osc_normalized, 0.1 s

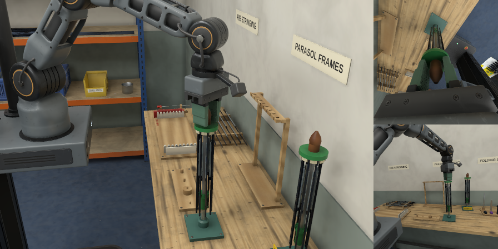R 482 -307 323, 0 -1 -100, -80 -60 1, 30. Camera 296 -1070 654, 17 90 -41, 98 -18 0

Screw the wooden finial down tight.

[0.000, 0.000, 0.000, 0.000, 0.000, 0.000, 0.63]
